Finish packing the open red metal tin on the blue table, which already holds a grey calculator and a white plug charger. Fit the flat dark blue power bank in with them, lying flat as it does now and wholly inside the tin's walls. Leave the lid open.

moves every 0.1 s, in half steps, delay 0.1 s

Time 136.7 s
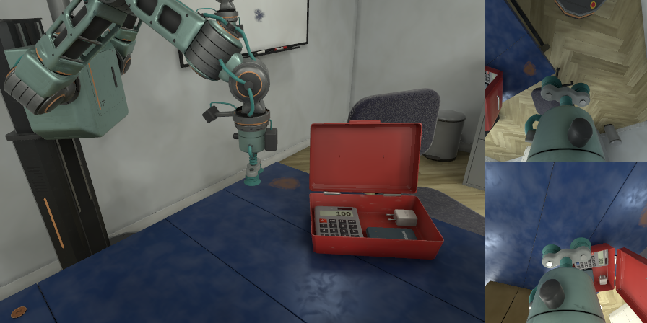C525 R502574395500600500516500599040e444484432 L489533510500600500502500600040e425463555

done
